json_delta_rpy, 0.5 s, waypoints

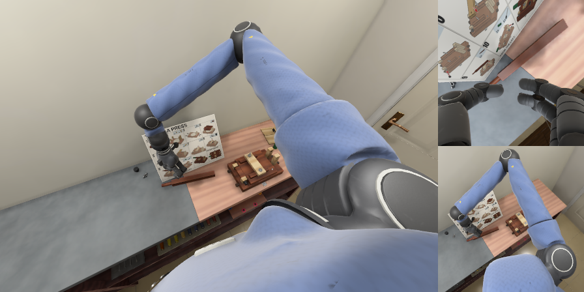R 599 -35 1025, -1 -1 -100, -86 -51 1, 25, tips 0 -25 158, 15 23 160, -15 23 160. Base. Head -30 49. Camera 127 -39 1703, 57 -33 -75, -50 -87 0

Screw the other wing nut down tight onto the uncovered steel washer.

{"arm": {"position": {"x": -0.8, "y": -2.3, "z": 0.4}, "rotation": {"roll": 0.2, "pitch": -0.1, "yaw": 0.0}, "thumb": {"thumb_x": 0.0, "thumb_y": -0.1, "thumb_z": 0.8}, "index": {"index_x": 0.0, "index_y": 0.3, "index_z": -0.2}, "middle": {"middle_x": 0.0, "middle_y": -0.1, "middle_z": -0.1}}, "base": {"forward": 2.1, "left": 10.6, "turn_left": 0.0}}
